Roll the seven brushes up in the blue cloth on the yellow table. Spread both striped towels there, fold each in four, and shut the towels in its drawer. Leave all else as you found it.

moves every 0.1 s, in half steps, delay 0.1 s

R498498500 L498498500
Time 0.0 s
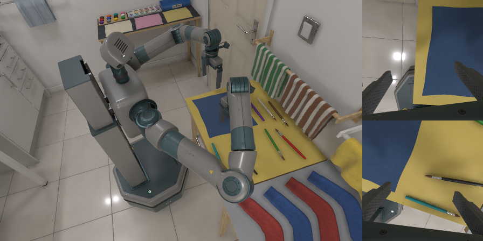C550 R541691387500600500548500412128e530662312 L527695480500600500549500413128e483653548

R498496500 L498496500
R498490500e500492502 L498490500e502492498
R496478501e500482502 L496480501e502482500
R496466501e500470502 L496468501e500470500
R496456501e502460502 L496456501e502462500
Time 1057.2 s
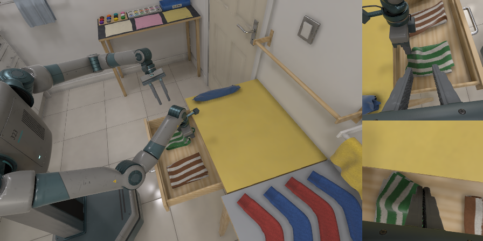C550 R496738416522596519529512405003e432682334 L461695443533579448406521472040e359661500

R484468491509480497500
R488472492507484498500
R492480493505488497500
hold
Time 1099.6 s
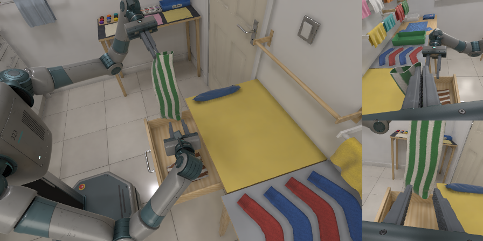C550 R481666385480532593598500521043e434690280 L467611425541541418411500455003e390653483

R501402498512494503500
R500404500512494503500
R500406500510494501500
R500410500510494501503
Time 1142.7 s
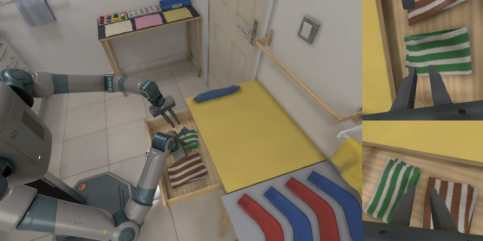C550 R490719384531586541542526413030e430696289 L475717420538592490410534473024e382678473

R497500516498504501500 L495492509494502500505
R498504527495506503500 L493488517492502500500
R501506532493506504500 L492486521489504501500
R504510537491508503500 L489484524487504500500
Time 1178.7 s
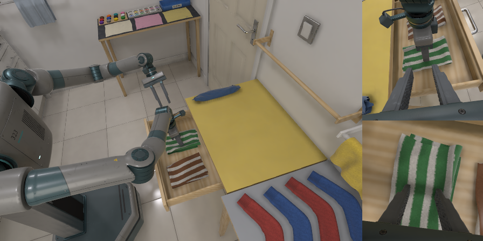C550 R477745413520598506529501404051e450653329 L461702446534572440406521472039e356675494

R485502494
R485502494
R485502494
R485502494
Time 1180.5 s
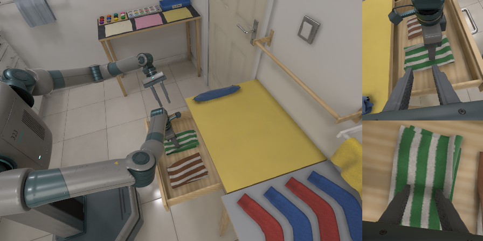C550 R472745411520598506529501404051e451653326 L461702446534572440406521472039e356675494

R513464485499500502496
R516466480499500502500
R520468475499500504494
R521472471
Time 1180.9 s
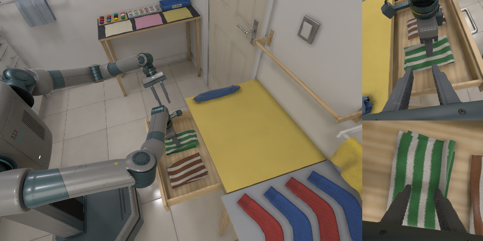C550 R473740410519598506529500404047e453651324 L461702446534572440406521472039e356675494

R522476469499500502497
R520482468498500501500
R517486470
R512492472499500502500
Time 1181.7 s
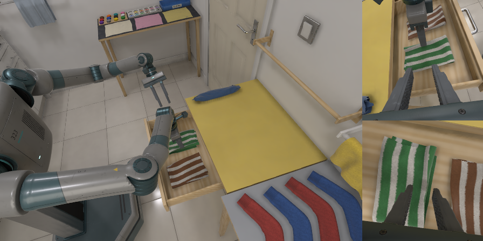C550 R479736401517598505529500404041e455648316 L461702446534572440406521472039e356675494

R499498498500500500494
hold
hold
hold
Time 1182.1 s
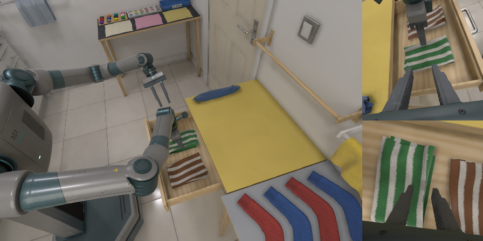C550 R479736401517599505529500404038e455648316 L461702446534572440406521472039e356675494

hold
R494500505e499496512
R489500509499500502496
R483504516499500504500
R478506518498500506500
R475512520498500508500
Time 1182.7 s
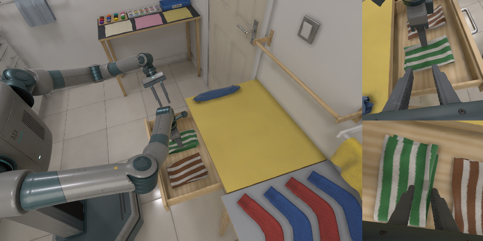C550 R478736403515599504529500404034e455647318 L461702446534572440406521472039e356675494

R475516522498500508494
R473522521498500508500
R476526518498500508500
R479530515500500506500
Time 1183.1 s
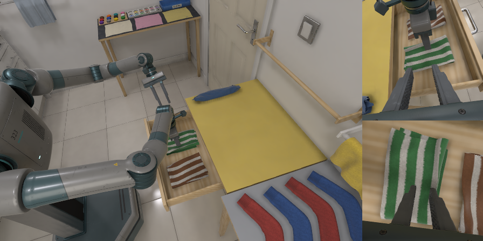C550 R474739406511599503529499404028e453649323 L461702446534572440406521472039e356675494

R483530509500500506496
R488528505500500506500
R493524502
hold
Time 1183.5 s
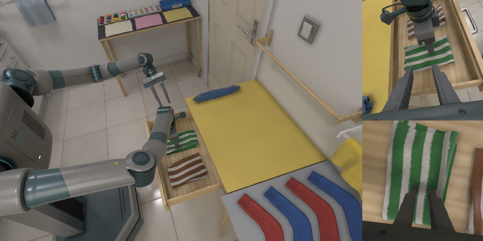C550 R471744408507600502529500404024e451653326 L461702446534573440406521472039e356675494

R496508499
hold
hold
hold
hold
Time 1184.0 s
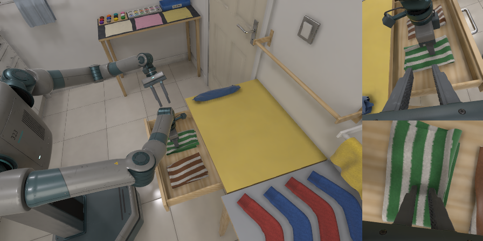C550 R471746408507600502529500404024e451654326 L461702446534572440406521472039e356675494

hold
R499500498
R499502498
R499502498500500500496
hold
R498500499500500500497
R498502499
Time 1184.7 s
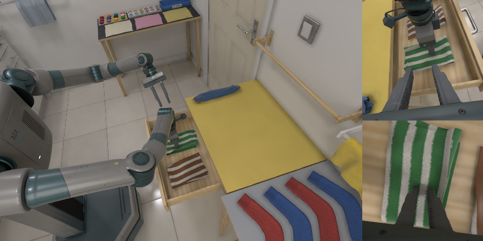C550 R471747408507600502529500404020e450655326 L461702446534572440406521472039e356675494

hold
R499504498
R499504498
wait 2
R499502498
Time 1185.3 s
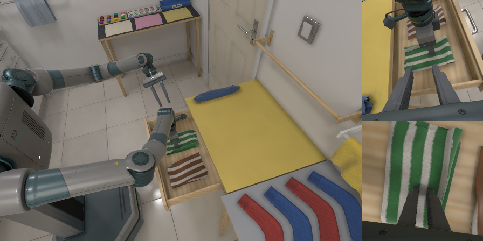C550 R471747408507600502529500404017e450655327 L461702446534572440406521472039e356675494

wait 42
R499502498500500500495
hold
hold
hold
R499502498500500500497
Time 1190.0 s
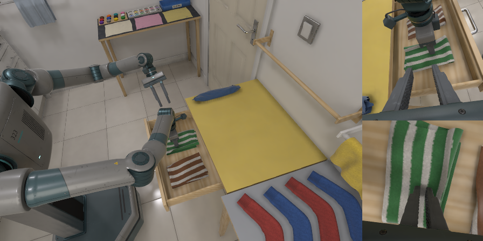C550 R471747408507600502529500404012e450655327 L461702446534572440406521472039e356675494

hold
R499502498500500500497
hold
hold
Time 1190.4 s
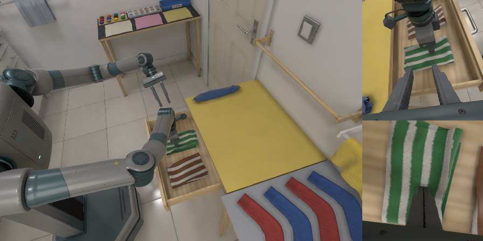C550 R471747408506600502529500404001e450655327 L461702446534572440406521472039e356675494

hold
R499500498
hold
R499502498
hold
hold
hold
hold
hold
hold
hold
hold
hold
hold
hold
R499500498
hold
R499502498
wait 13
R499500498
hold
R499502498
hold
hold
hold
hold
hold
hold
hold
hold
hold
R499500498
hold
R499502498
hold
hold
hold
hold
R499500498
hold
hold
R499498498
hold
hold
R499496498501500498500
R499492498
R497488497
R497484497
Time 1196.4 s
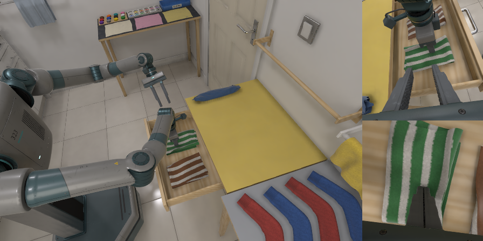C550 R471747408507600502529500404000e450655327 L461702446534572440406521472039e356675494

R496484499
R496488499
R496492499
hold
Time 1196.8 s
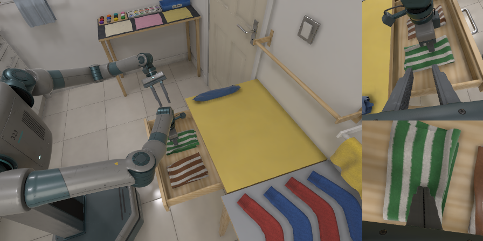C550 R471745408507600502529500404000e451654326 L461702446534572440406521472039e356675494

hold
hold
R499498502500500500522
R501498504500500500540
R502498509500500500532
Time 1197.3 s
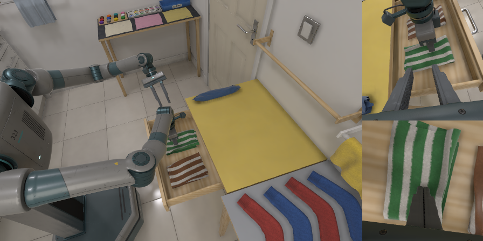C550 R471744408507600502529500404027e451654326 L461702446534572440406521472039e356675494

R502498509
R502502507
R501506502
R501510502
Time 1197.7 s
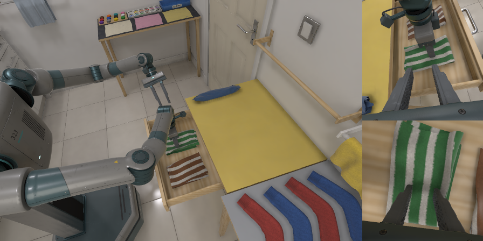C550 R471744410507600502529500404044e450654328 L461702446534572440406521472039e356675494

R500512500
hold
hold
hold
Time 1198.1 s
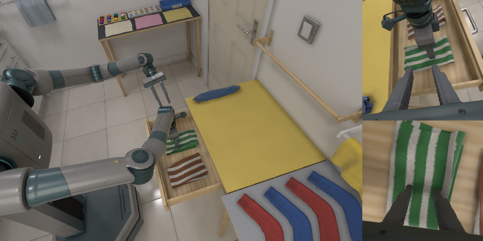C550 R471746410507600502529500404044e449655329 L461702446534572440406521472039e356675494

hold
R498500499
R498502499
R498504499500500500493
R499504498
R499504498
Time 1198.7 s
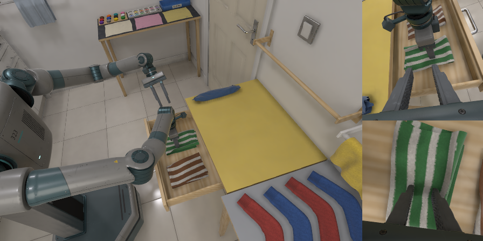C550 R471747411507600502529500404037e449655329 L461702446534572440406521472039e356675494

hold
R499504496500500500494
hold
R499504496
hold
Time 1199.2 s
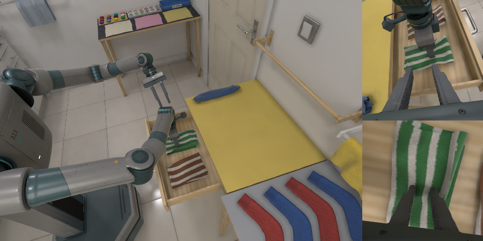C550 R471747411507600502529500404031e449656329 L461702446534572440406521472039e356675494

R499504496498500499493
hold
hold
hold
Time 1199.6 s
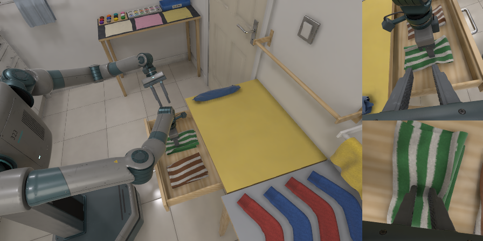C550 R471747411507600502529500404025e449656329 L461702446534572440406521472039e356675494

R499504496500500500493
hold
hold
hold
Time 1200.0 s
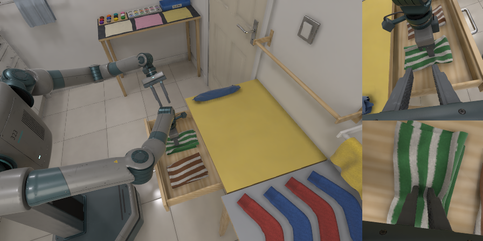C550 R471747411507600502529500404018e449656329 L461702446534572440406521472039e356675494

R499504496498500499493
hold
hold
R499504496500500500500
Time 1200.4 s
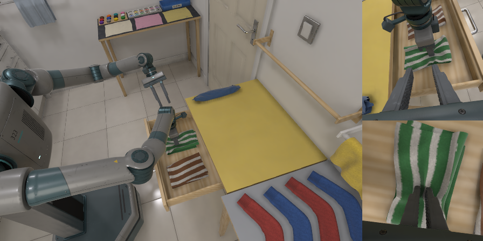C550 R471747411507600502529500404012e449656329 L461702446534572440406521472039e356675494

R499504496500500500496
hold
R497504495
hold
R497504495500500500495
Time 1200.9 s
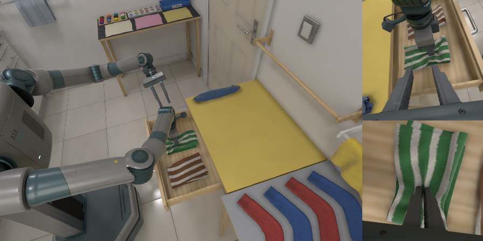C550 R471747411507600502529500404007e449656329 L461702446534572440406521472039e356675494

hold
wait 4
R499500498
R499500496498502499500
hold
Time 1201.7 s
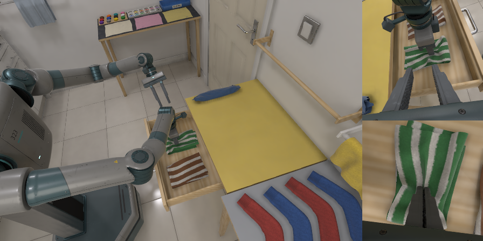C550 R471747411507600502529500404002e449656329 L461702446534572440406521472039e356675494

R497498495
R497494495
R497490495
R497488497
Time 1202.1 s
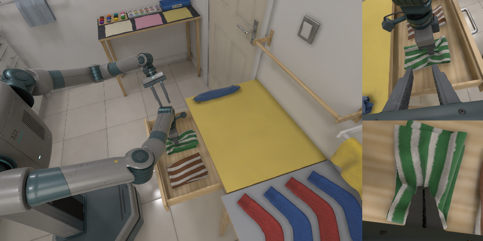C550 R471747411507600502528500404002e449655329 L461702446534572440406521472039e356675494

R497486497
hold
hold
hold
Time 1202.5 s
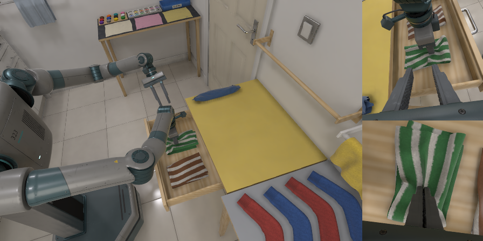C550 R471745410507600502528499404002e450655329 L461702446534572440406521472039e356675494

hold
R494498498
R492498498
R491498495
R489496495
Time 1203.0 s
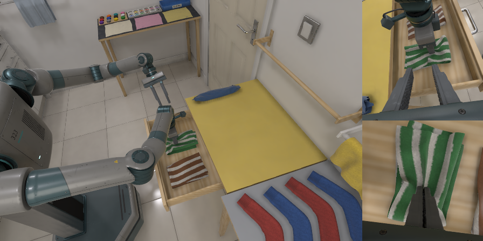C550 R470745410507600502528500404002e450655329 L461702446534572440406521472039e356675494

R487496494
R485496494
R485496494
R485498494
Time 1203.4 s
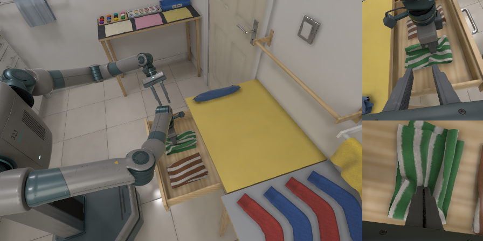C550 R469745410507600502528500404002e450655328 L461702446534572440406521472039e356675494

R486498492
R486498492
R485496494
R487496494
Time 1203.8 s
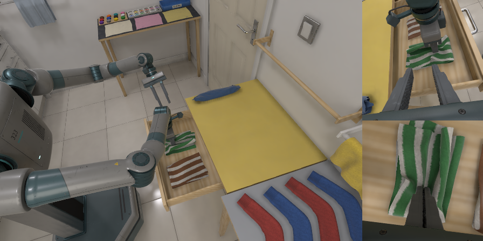C550 R467745409507600502528499404002e450655326 L461702446534572440406521472039e356675494

R488496497
R488496497
hold
R495498496
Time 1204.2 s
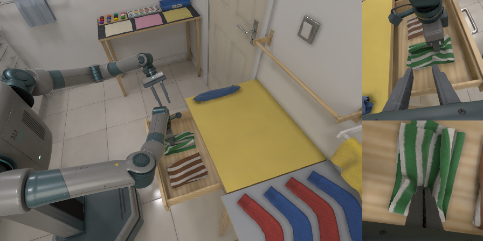C550 R465744408507600501528499404002e451655326 L461702446534572440406521472039e356675494

hold
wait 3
R500502500
R500508500
R500512500
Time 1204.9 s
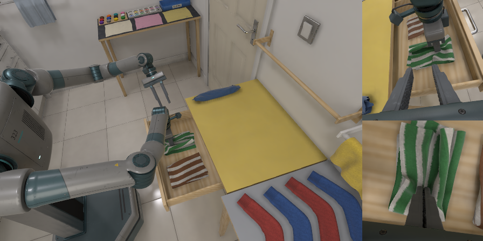C550 R465745408507600501528499404002e451655325 L461702446534572440406521472039e356675494

R500512500
R500508500
hold
hold
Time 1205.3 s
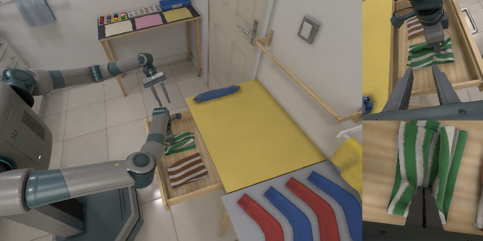C550 R465747409507600501528499404002e450656326 L461702446534572440406521472039e356675494

hold
R499500498500500500514
R499500498500500500506
R499500498502500501507
hold
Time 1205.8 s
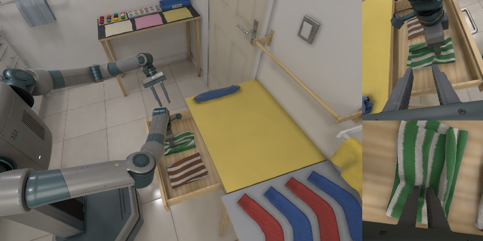C550 R465747409507600501528499404015e450656326 L461702446534572440406521472039e356675494

hold
R499498498500500500500
hold
hold
hold
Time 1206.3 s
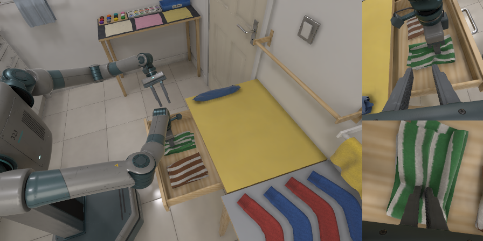C550 R465747409506600502528500404012e450657326 L461702446534572440406521472039e356675494

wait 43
R498500499500500500505
hold
hold
hold
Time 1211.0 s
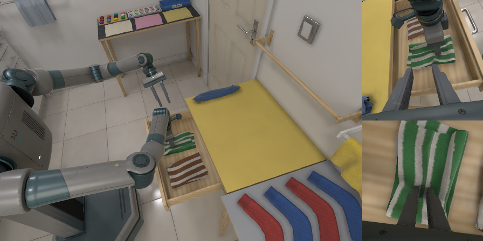C550 R465747409506600502528500404017e450657326 L461702446534572440406521472039e356675494

R499498498500500500506
hold
R501498498501500498506
hold
